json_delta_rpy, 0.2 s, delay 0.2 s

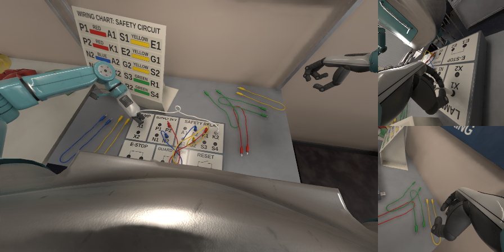R 501 -380 1079, -8 15 -98, 86 50 0, 9, tips 18 30 107, 18 64 107, 6 43 74. L 357 272 914, 6 -11 -99, 64 77 -5, 0, tips 17 -36 106, 21 -53 109, 7 -45 63. Base. Camera 104 9 1426, 44 6 -90, 14 -99 0

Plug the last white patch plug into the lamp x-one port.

{"right": {"grip": 0.09}, "left": {"position": {"x": -0.1, "y": 1.0, "z": -3.4}, "rotation": {"roll": 3.0, "pitch": 2.5, "yaw": 0.1}, "thumb": {"thumb_x": 0.6, "thumb_y": -3.7, "thumb_z": -2.4}, "index": {"index_x": 1.2, "index_y": 3.6, "index_z": -3.0}}}
